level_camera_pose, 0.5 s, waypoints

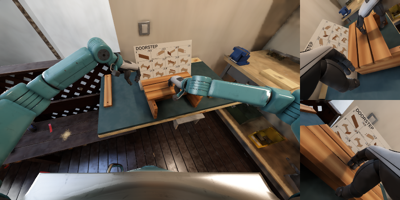R 134 422 410, -2 97 24, -29 -24 93, 62, tips 15 8 124, 21 86 125, 4 85 125. L -89 364 418, 0 100 0, -74 0 -67, 22, tips 15 -28 124, 21 -65 126, 4 -65 125. Base. Head 0 52. Camera 581, 0 78 62, 100 0 0
R533606352498597524471476593062t500500500i500500500m500500500 L478591354500600500426500433022t500500500i500500500m500500500 B500500500 E500500

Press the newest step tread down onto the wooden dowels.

R534600353498597523470477593056t500505500i500495500m500494500 L493594347500600500426500433022 E500499
